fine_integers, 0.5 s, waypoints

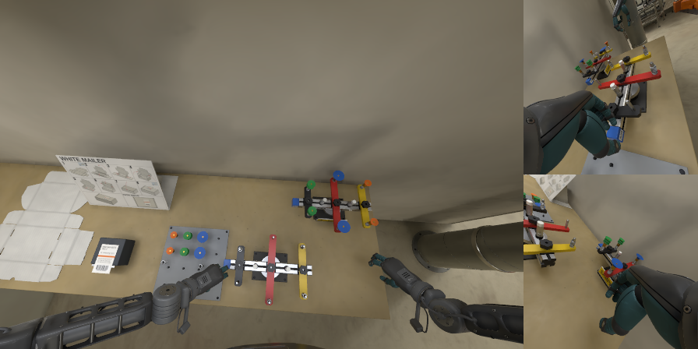R 156 -428 1053, 1 0 -100, 93 38 1, 38, tips 15 20 124, 24 73 126, 6 74 125, -10 40 66. L 160 168 1015, 1 0 -100, -51 86 0, 26, tips 14 -26 124, 24 -67 126, 6 -68 125, -10 -40 66. Base. Camera 219 -3 1836, 40 -2 -92, -5 -100 0
15573,-42761,105301,17501,25974,110,3805,1472,2049,12413,2392,7326,12560,601,7383,12542,-1002,4027,6602,16025,16767,101524,-8219,30237,7,2640,1445,-2629,12431,2407,-6742,12557,592,-6796,12545,-974,-4016,6556,0,0,0

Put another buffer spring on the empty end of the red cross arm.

15568,-42742,105328,17506,25977,113,3791,1464,2068,12412,2383,7378,12563,604,7374,12544,-998,4012,6598,21094,27174,91557,233,31380,-5,2650,1457,-2620,12430,2406,-6748,12556,590,-6802,12542,-973,-3999,6522,0,16,2
